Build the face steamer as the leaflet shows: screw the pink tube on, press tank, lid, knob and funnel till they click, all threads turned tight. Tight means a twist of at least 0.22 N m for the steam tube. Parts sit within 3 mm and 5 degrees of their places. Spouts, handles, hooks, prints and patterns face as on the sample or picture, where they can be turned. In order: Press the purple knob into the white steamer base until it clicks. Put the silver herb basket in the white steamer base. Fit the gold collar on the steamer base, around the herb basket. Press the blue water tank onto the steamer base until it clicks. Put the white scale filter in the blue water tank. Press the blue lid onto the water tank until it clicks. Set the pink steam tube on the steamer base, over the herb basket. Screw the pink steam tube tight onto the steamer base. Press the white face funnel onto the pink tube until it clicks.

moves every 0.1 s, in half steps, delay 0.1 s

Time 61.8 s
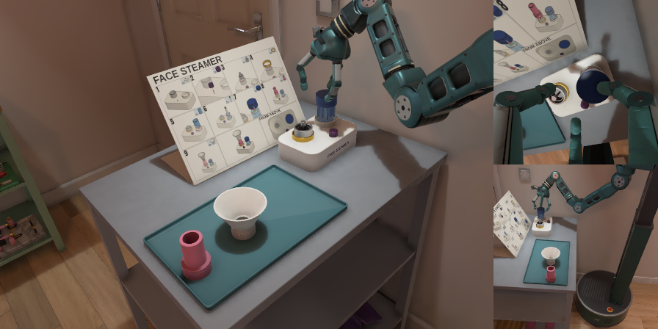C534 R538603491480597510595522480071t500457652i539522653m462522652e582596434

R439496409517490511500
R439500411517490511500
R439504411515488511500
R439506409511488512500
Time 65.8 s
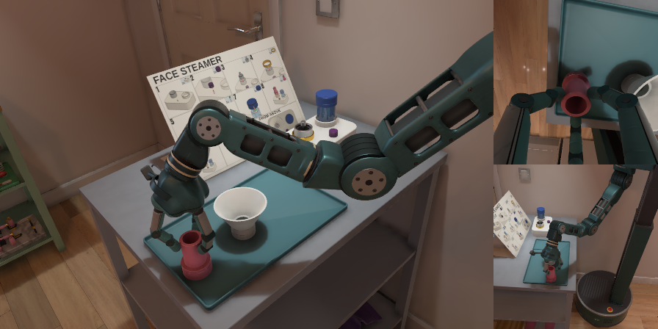C534 R463628385500600500595500532041t500472653i525515653m475514653e541593385

Rt500517493i479488489m521488489
hold
hold
R500494500e502496500
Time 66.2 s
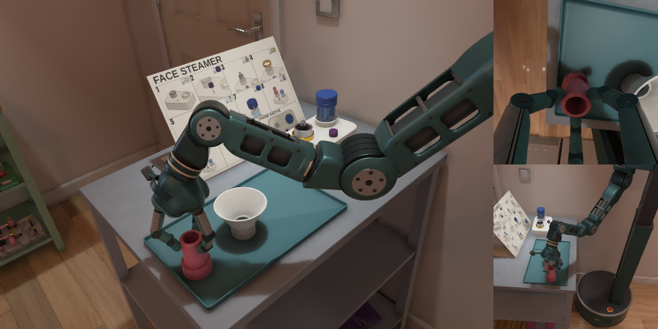C534 R463628385500600500595500532038t500473652i524514652m477514652e541593385

R500486498e502486500
R500474498e500472500
R500462500e500462502
R500452500e500458502
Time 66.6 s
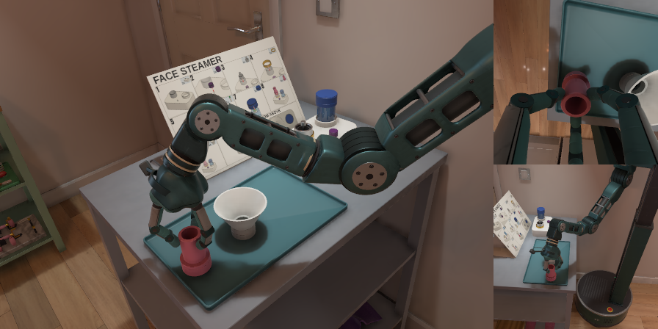C534 R463623385500600500595500532038t500473652i524514652m477514652e541588385

R500444500e498456502
R500450500e498458502
R500458500e500460502
R500464500e502462502
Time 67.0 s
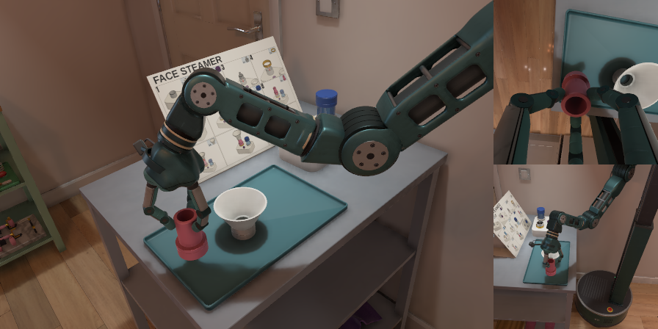C534 R463612385500600500595500532038t500473652i524514652m477514652e541579385

R500462500e502462502
R500460500e502462502
R500462500e502462502
R500460500e502460502
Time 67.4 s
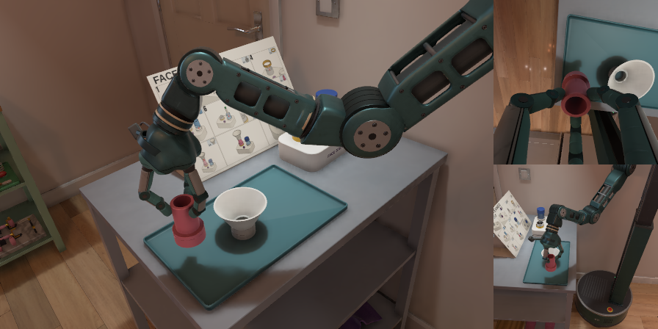C534 R463604385500600500595500532038t500473652i524514652m477514652e541570385

R502458500e502460502
R502458500e502460502
R500460500e502460502
R500460500e500460502
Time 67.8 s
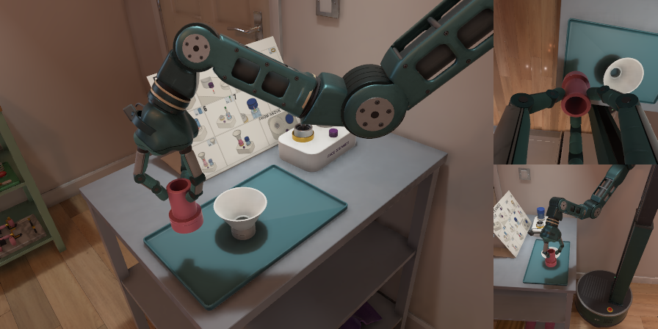C534 R463595385500600500595500532038t500473652i524514652m477514652e541561385

R500458500e500460502
R500460500e500460502
R500460500e500460502
R500462500e502462502
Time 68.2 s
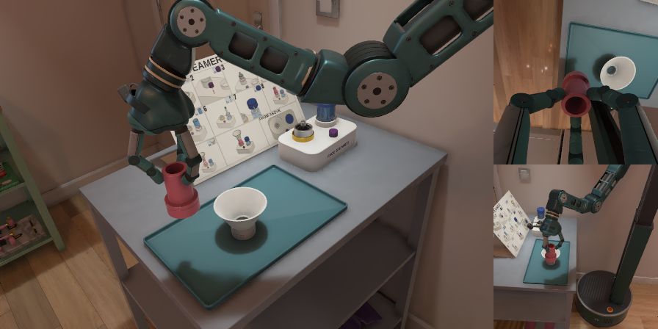C534 R463586385500600500595500532038t500473652i524514652m477514652e541553385

R500460500e502462502
R500462502e502462502
R500466502e504462501
R500478500e504468501
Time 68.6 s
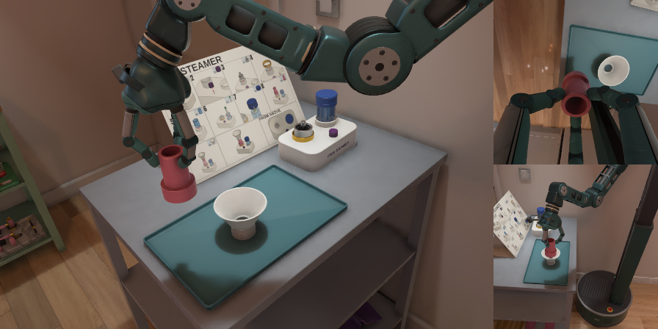C534 R463578385500600500595500532038t500473652i524514652m477514652e541544385

R500488500e504484501
R502496500
hold
R500498500
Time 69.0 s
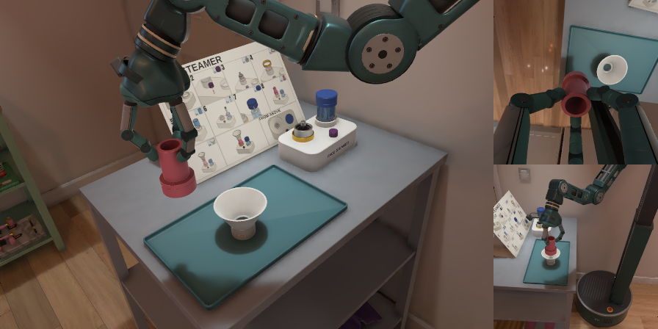C534 R463577385500600500595500532038t500473652i524514652m477514652e541542385

hold
hold
R509494512498498502500
R522490532499496504500
R538492557503494512500
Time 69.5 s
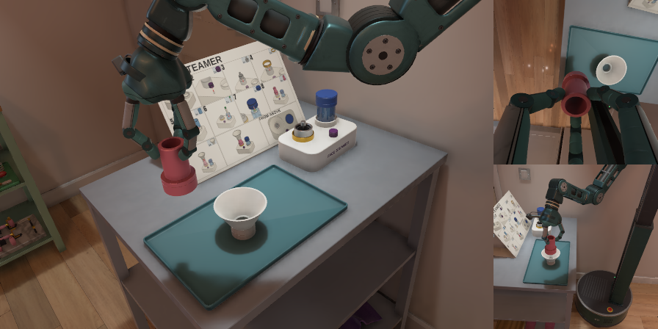C534 R465576388498600500594502533038t500473652i524514652m477514652e543544387

R552500574504492520500
R560506583506492527500
R560508583509492531500
R560512583513490530500
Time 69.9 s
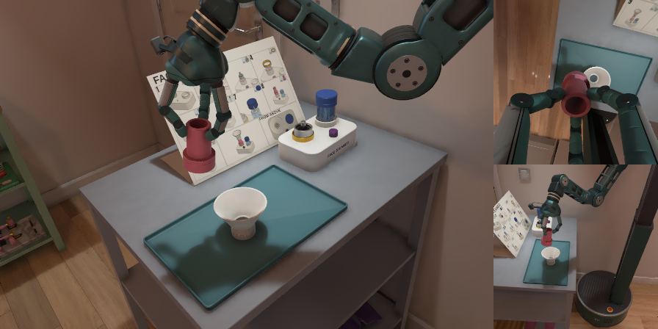C534 R476577405479598504590517539038t500473652i524514652m477514652e560555393

R557514581517490529500
R556516584519490522500
R556516586519490512500
R557516588517490504500
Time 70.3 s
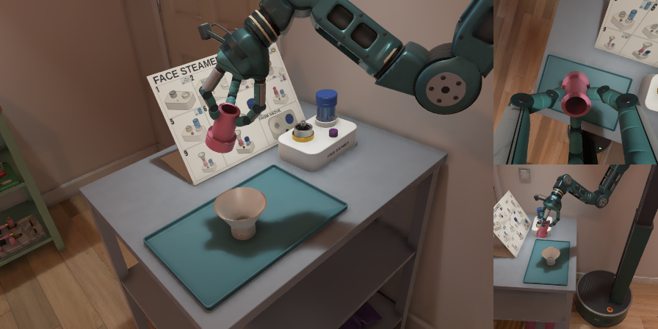C534 R488580423463592514583526549038t500473652i524514652m476514652e575562395

R557516588516490496500
R556516586515490493500i481489491m520488490
R554514586514490491500
R554516586509490486500
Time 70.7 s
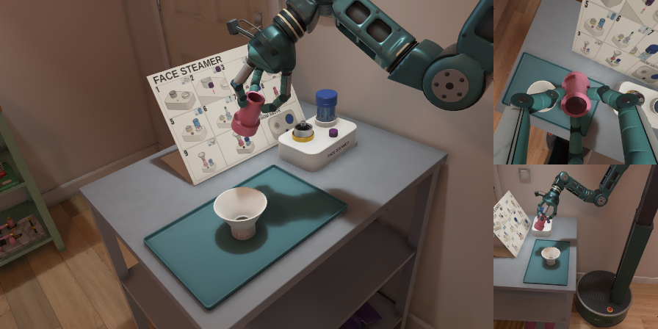C534 R500584442464591521580518558038t500473652i524514652m477514652e579562400

R554514586503490479500
R555514588496490472500
R553516589489490470500
R550518587485490469500
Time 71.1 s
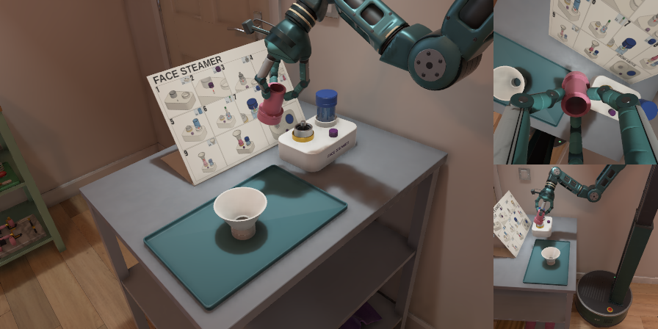C534 R513587461480597517577505564038t500473652i524514652m477514652e576556414

R550518585481492469500
R549522581482492475500
R548526577483492481500
R540530559489494488500
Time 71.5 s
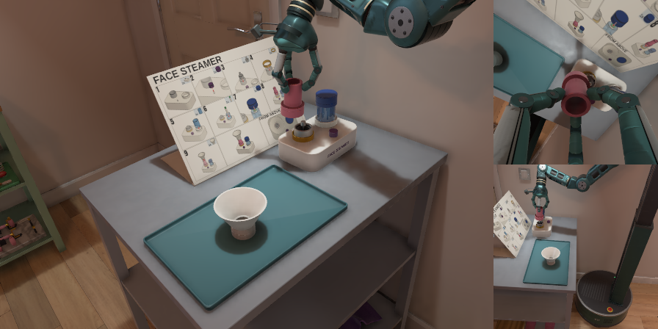C534 R524592478497600503573500569038t500473652i524514652m477514652e571542432

R527530537495496495500
R514524517
hold
hold
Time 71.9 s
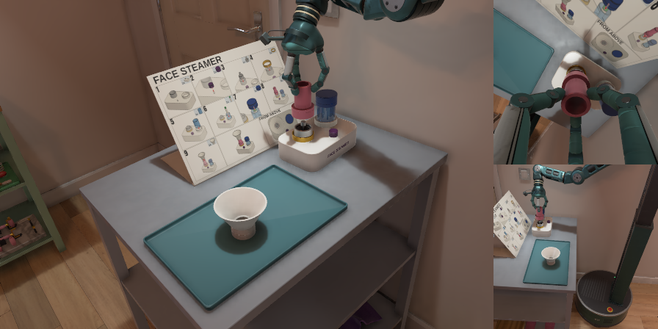C534 R528597484500600500571500570038t500473652i524514652m477514652e571537438

hold
hold
R500512500498498500500
R500526500498496500500
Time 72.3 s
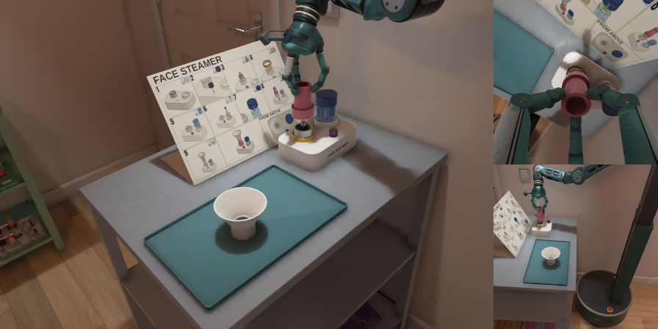C534 R528598483499600500571501570038t500473652i524514652m477514652e571537438

R502532500
R500534500500496500500
R500532500
R500528500500496500500
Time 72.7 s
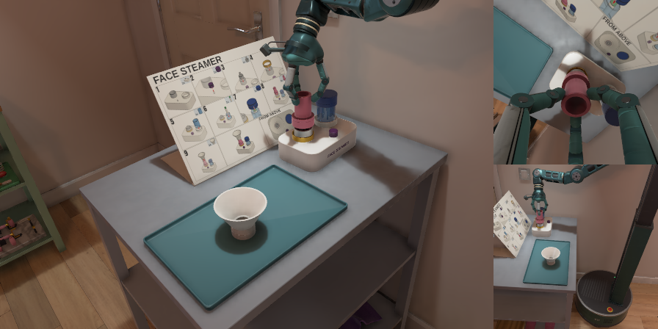C534 R528605483500600499569501572038t500473652i524514652m477514652e570535439

R500522500
R500516500500496500500
R500512500
R500508500
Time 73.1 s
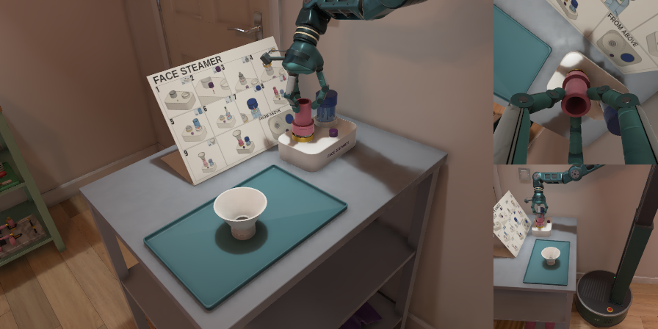C534 R528609484500600499567501574038t500473652i524514652m476514652e569531442

R500506498
hold
hold
R500506500500534500500
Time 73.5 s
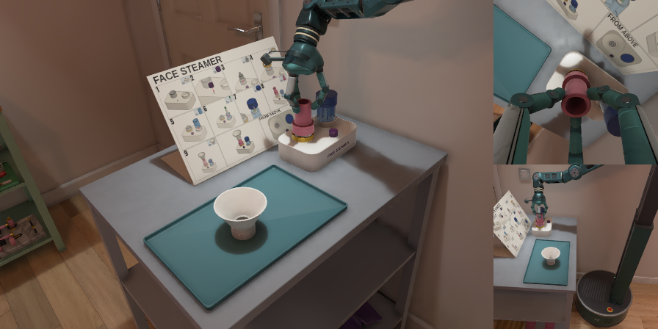C534 R528609484500600499567501574038t500473652i524514652m476514652e569531442

R500506500500566500500t500514494i483490493m518489491
R500506498500582500500i484490494m518489492
R500506498500596500500i484490494m517489492
R502506500500606500500t500513495i484490493m517489492
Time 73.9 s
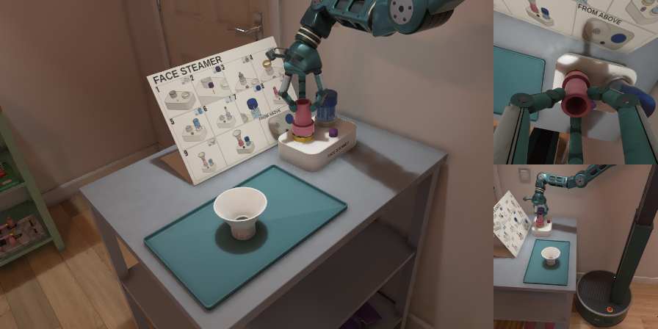C534 R528609484500600500597500526038t500473652i524514652m476514652e575546430

R502506498500612500500m517490492
R502506498500612500500
R502506498500610500500
R502504498500598502500
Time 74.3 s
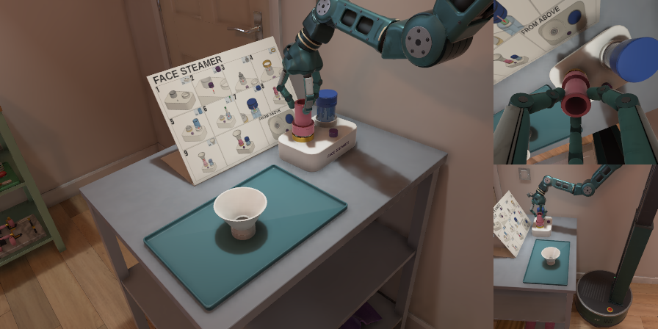C534 R528609484500600500585500448038t500473652i524514652m476514652e578554419

R502504498502560502500
Rt500513495i485491494m516490493
hold
hold
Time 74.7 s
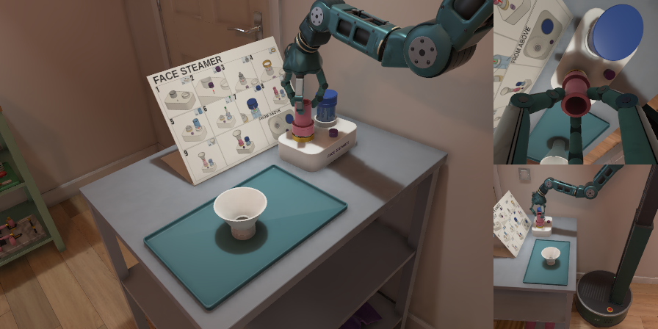C534 R528609484499600501569501428038t500473652i524514652m476514652e577555416

Rt500509497i489493496m511493495
R500502500498500500500t500503499i497498499m503498499
R500500500498498500500t500499500i501500500m499500500
R500502500498490498500t500499500i501501500
R500502500496454493500t500498500i501501500m499501500
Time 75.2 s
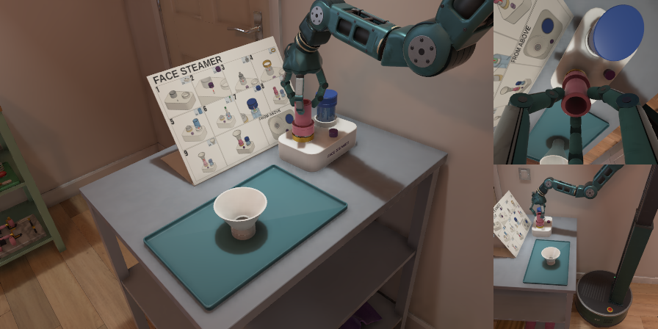C534 R528609484500600500572500430041t500471652i526515652m475514652e577555417

R498502500493414487500t500498500i502501500m498501500
R496500501492392483500t500497500i503502500m497502500
R496498501494386483500
R496498501500384482500m498501500
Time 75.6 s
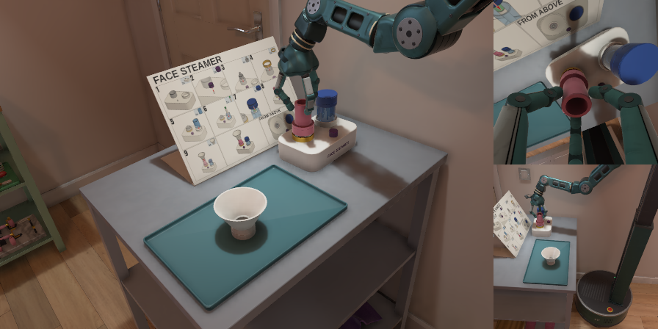C534 R528610484512599499599488495047t500468652i528516652m473516652e573547427

R498498498504384483500t500499500m498501500
R499500496504386489500t500499500
R502500498501386496500
R502498500500386500500t500499500
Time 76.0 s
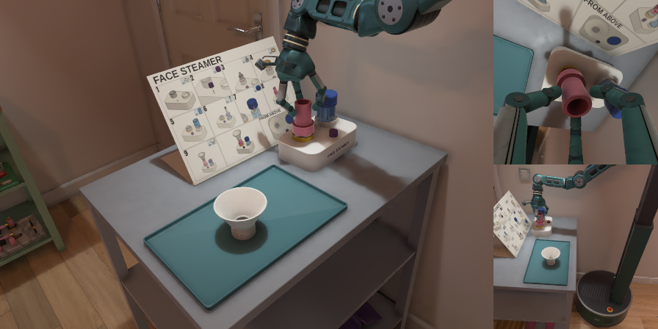C534 R527610483515598515567479571050t500467652i529517652m471517652e567539433

R502498500500386500500
R502500500500386500500
R502500500500386500500
R502500500500386500500
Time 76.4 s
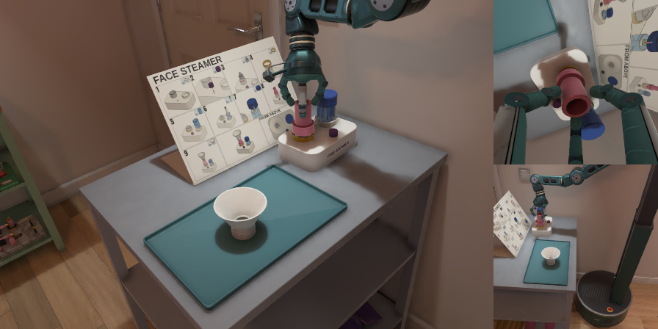C534 R528610484498598521491479597051t500466652i529517652m471517652e564535435

R502500500500386500500
R502498502500386500500
R502500502500384498500
R500500502500384498500
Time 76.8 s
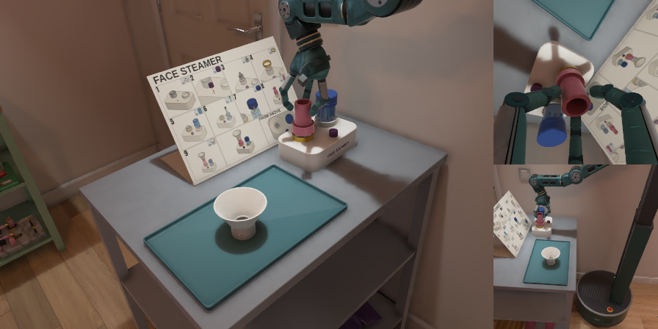C534 R528609484483598513421478558051t500466652i529517652m471517652e562534435

R500500502500386498500
R500500502500386500500
R498500502500386500500
R498500500500386500500
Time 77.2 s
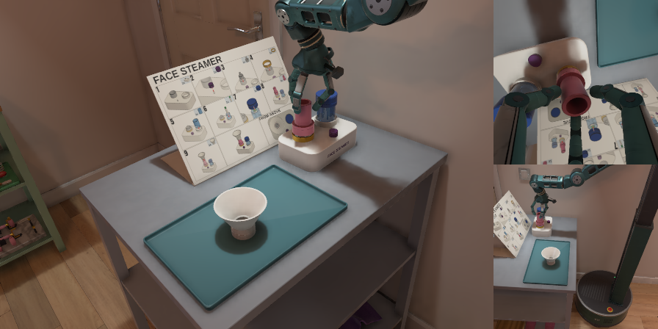C534 R528609484479598495405479478051t500466652i529517652m471517652e562538431

R498500502500386500500
R500502502500386500500
R498500500500386500500
R498500500500386500500
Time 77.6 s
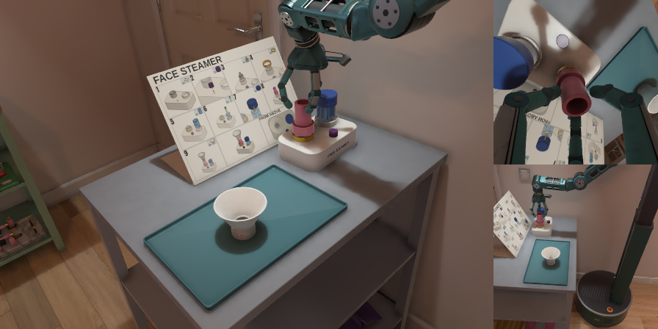C534 R527609484490598481453478414051t500466652i529517652m471517652e565542428

R498500500500386500500
R498500500500386502500
R498500498500390502500
R500500500502428502500
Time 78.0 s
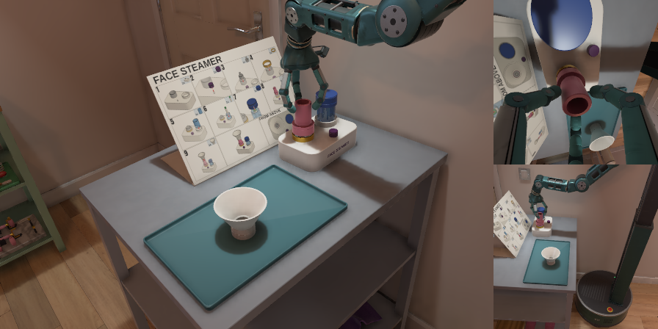C534 R527609484507598480533478408051t500466652i529517652m471517652e568545426

R500500502502472500500
hold
hold
Rt500502500i498499500m502499500
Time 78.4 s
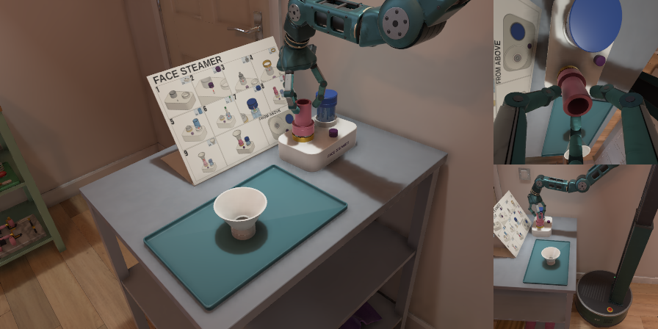C534 R527609484510598482544479413051t500466652i529517652m471517652e568546426

R502500500500502500500t500505500i496498500m504498500
R502500500500504500500
R502500500500512500500t500505500i496498500m504498500
R502500500498550500500t500505500i496497500m504498500
R502500500498590500500t500501500i499500500m501500500
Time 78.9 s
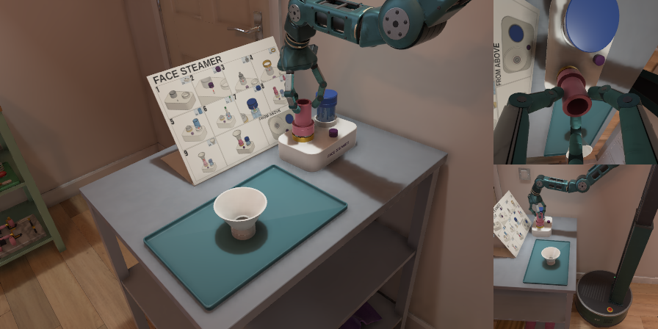C534 R528609484508598481536479409042t500471653i525515653m474515653e568545426

R503500497500610500500t500505498i493496497m506496497
R503500497502614500500t500510496i487492494m512493494
R502500498500614498500t500514494i483490492m517490492
R502500498500614498500t500513495i484491493m516491493
